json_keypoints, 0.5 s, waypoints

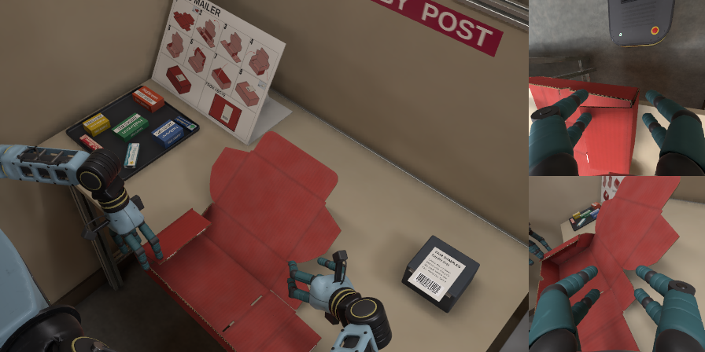R 539 -242 938, 30 81 -51, 83 -48 -28, 49, tips 19 -33 131, 19 33 131, -19 33 131, -19 -33 131. L 358 77 892, -1 -34 -94, 4 94 -34, 76, tips 18 46 131, 19 -46 131, -19 -44 131, -19 45 131. Base. Camera 44 -576 1919, 48 44 -76, 67 -74 0
{"right": {"points": [503.7, -338.4, 998.9, 510.5, -224.9, 947.3, 568.1, -258.3, 927.9], "thumb": [18.5, -32.8, 131.0], "index": [18.6, 32.7, 130.8], "middle": [-18.6, 32.8, 131.1], "ring": [-18.6, -32.5, 130.9]}, "left": {"points": [359.7, 118.7, 1005.0, 360.1, 122.2, 875.9, 356.3, 32.5, 908.8], "thumb": [18.4, 46.0, 131.2], "index": [18.6, -45.8, 131.3], "middle": [-18.6, -44.5, 131.1], "ring": [-18.6, 45.4, 131.1]}, "base": [0.0, 0.0, 0.000]}

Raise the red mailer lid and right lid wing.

{"right": {"points": [553.6, -330.1, 935.1, 608.5, -221.5, 913.2, 631.7, -257.8, 872.2], "thumb": [18.5, -26.2, 130.5], "index": [18.6, 24.5, 129.8], "middle": [-18.6, 24.0, 130.1], "ring": [-18.6, -24.8, 129.8]}, "left": {"points": [359.9, 118.3, 1004.2, 360.1, 122.3, 875.0, 356.3, 32.1, 907.9], "thumb": [18.4, 46.3, 131.1], "index": [18.6, -45.4, 131.2], "middle": [-18.6, -44.8, 131.2], "ring": [-18.6, 45.8, 131.1]}, "base": [-0.1, 0.1, 0.000]}
